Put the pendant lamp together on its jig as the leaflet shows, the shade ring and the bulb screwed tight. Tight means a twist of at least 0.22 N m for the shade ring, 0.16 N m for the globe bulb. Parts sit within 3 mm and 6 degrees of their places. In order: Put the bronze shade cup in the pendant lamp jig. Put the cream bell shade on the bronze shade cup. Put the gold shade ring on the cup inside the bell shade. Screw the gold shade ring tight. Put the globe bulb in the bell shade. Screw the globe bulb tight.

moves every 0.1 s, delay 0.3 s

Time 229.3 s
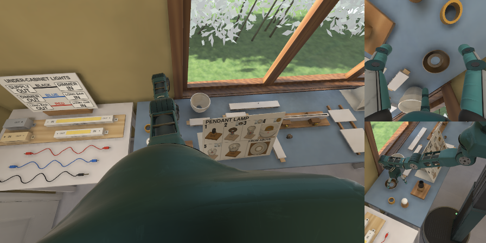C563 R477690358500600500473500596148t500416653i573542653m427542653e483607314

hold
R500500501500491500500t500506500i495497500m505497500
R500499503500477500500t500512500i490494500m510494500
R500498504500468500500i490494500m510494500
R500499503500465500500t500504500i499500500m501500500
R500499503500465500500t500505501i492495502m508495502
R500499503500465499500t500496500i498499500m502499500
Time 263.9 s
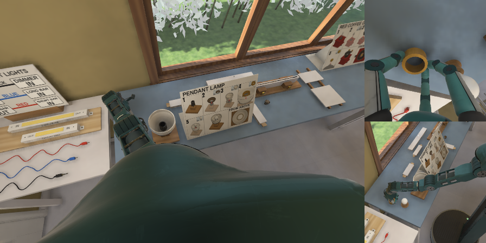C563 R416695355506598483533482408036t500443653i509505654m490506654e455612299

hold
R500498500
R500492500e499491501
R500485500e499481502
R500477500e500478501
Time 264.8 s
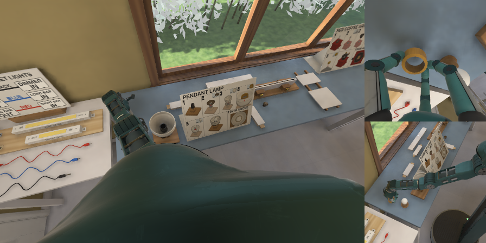C563 R416694355507598483533482408036t500443653i509505653m490506653e455613299

R500477500e500477501
R500478500e500477501
R501481500e499475502
R501488500e498476504
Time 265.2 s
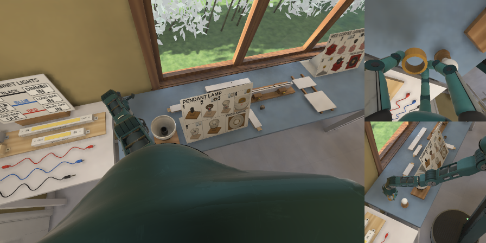C563 R416693355506598483533482408036t500443653i509505653m490506653e456614298

R500495500e498487503
Re499498501
hold
hold
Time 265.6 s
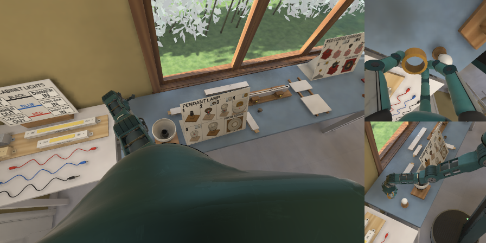C563 R416695355507598483533482408036t500443653i509505653m490506653e455613299

hold
R510491500500502500500
R520482501500504500500
R529476498499505500500
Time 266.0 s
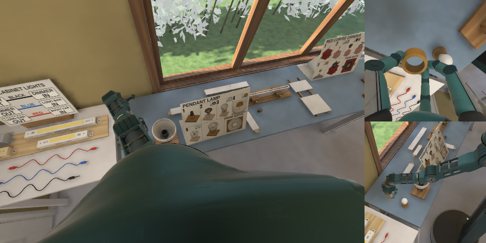C563 R416695355507598483533482408036t500443653i509505653m490506653e455612299

R536472494499506500500
R542470489499507500500
R547469483500507500500
R551471478499508499500
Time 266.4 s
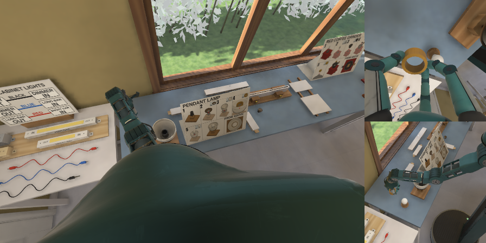C563 R425687355505598483528482406036t500443653i509505653m490506653e462621294

R553474472499508499500
R552477469499509499500
R550482467499509499500
R547488467498509499500
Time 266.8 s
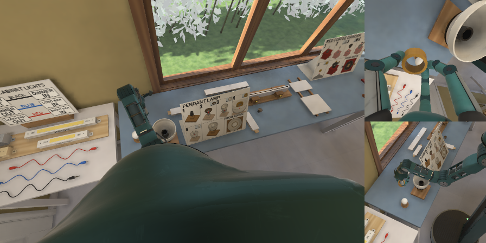C563 R445675347503598483517482403036t500443653i509505653m490506653e474632285

R542495469498509499500
R533503475499507499500
R522511482499505499500
R513513490499503499500
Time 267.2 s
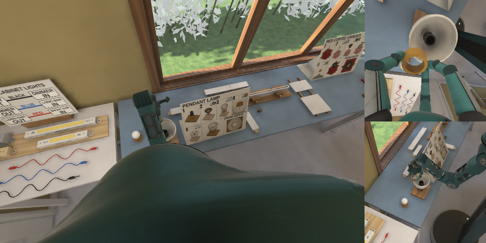C563 R465668333500598482505482402036t500443653i509505653m490506653e485639273

R506508496
hold
hold
hold
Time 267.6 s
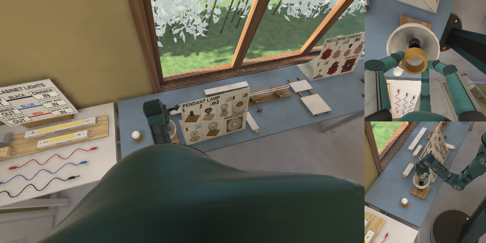C563 R474672327500598482498482402036t500443653i509505653m490506653e490643264

R499509500
R499517500
R499521499
R500521499
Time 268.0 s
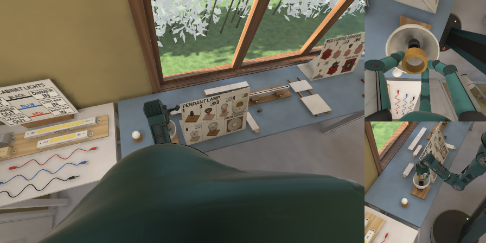C563 R474672327500598481498481402036t500443653i509505653m490506653e490643264

R500521500
R500520500
R500516500
R500512500
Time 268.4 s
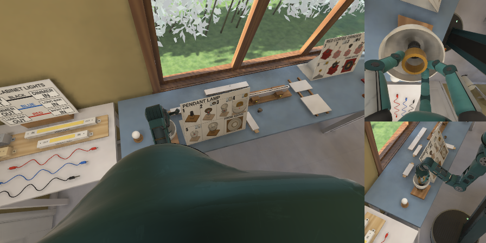C563 R474681326500598481498481402036t500443653i509505653m490506653e491643261

R500511500
R500513499
R500514499
R500513499
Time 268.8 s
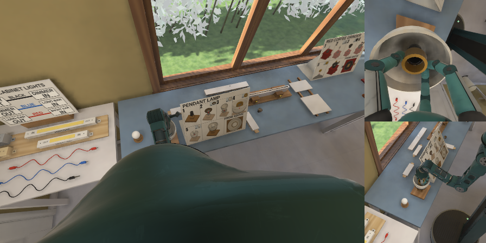C563 R474688327500598481498481402036t500443653i509505653m490506653e491644259

R500511500
R499507500500502500500
R498504500500511500500
R496502500500522500500
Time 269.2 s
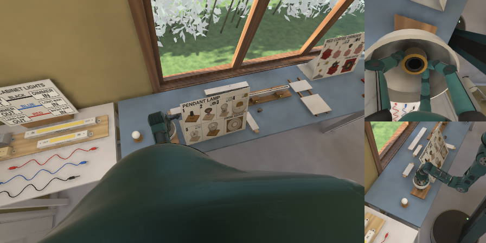C563 R474693326500598481498481402036t500443653i509505653m490506653e492644257

R494501501499533500500
R492501502499540500500
R493502504499541500500
R494501504499538500500
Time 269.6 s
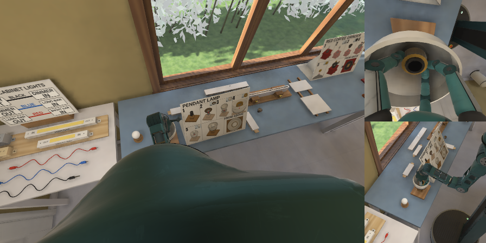C563 R472694327496598483477482404036t500443653i509505653m490506653e491644258

R497501503499524500500
hold
R500501500
hold
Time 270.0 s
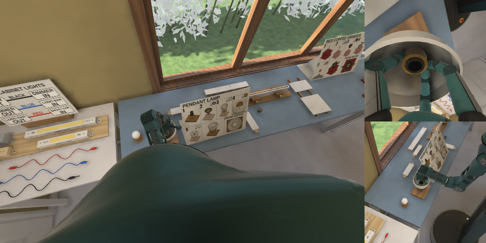C563 R470694329487598488430482431036t500443653i509505653m490506653e489643262

Rt500493500
Rt500490499
Rt500489499m505497498
Rt500490498m504497498
Rt500492499i496497498
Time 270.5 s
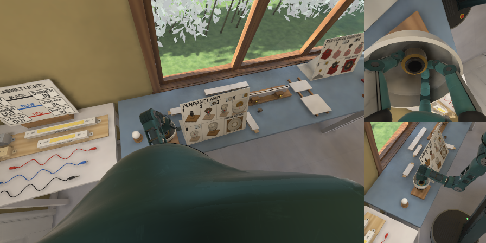C563 R469694328487598488428482433037t500441653i509505653m491505653e488643263

Rt500495499m502497498
hold
hold
hold
hold
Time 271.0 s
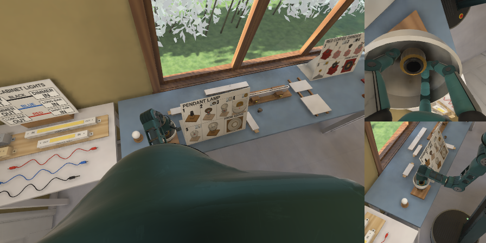C563 R470695328487598487428481433040t500432653i507504652m492505653e489643263

R501494502t500510501
R501487502501500500500t500514501
R498473500503500497500t500517500
R496462497506499495500t500510500
R493460493508499493500t500504501m502499499
R492466491508499491500t500494500
R493479493505499493500t500491499
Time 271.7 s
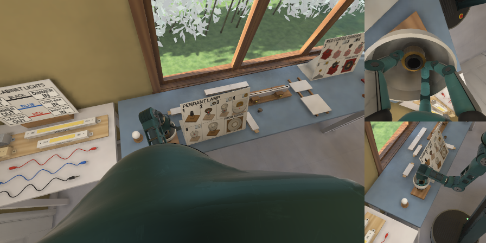C563 R469690328488599489428484433033t500441653i506504652m492504652e488643263

R497492498
Rt500496499
hold
hold
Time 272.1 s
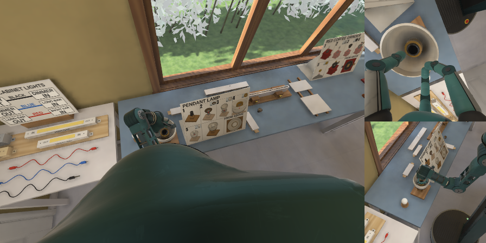C563 R467676326499600499427498431032t500443653i506503652m492504652e486643262

hold
Rt500523500i517510501m482510501
Rt500518500i531518502m470517500
Rt500509500i534520501m472516501
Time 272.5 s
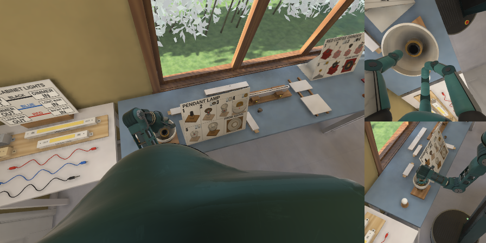C563 R467676325499600499428498431035t500439652i506503652m492504652e485643261

Rt500491500m475515500
Rt500484500i521512499m478513500
Rt500482500i520511499m479512500
Rt500482499i520512499m481511499
